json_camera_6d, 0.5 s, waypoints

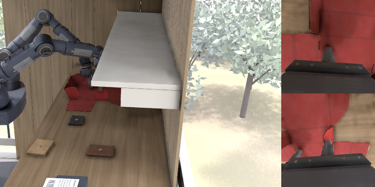R -232 -28 2060, -5 87 49, -1 49 -87, 0. L -311 -49 2240, 18 92 34, -1 35 -94, 0. Base. Camera 836, 5 -92 -38
{"right": {"position": [-0.232, -0.028, 2.060], "rotation": [0.999, 0.048, 0.013, -0.012, 0.490, -0.872], "gripper": 0.000}, "left": {"position": [-0.311, -0.049, 2.240], "rotation": [0.983, -0.169, -0.073, -0.010, 0.347, -0.938], "gripper": 0.000}, "base": [0.000, 0.000, 0.000]}

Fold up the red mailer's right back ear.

{"right": {"position": [-0.233, -0.001, 2.107], "rotation": [0.999, 0.049, 0.014, -0.016, 0.561, -0.828], "gripper": 0.000}, "left": {"position": [-0.312, -0.034, 2.248], "rotation": [0.984, -0.161, -0.070, -0.010, 0.348, -0.937], "gripper": 0.000}, "base": [0.000, 0.000, 0.000]}
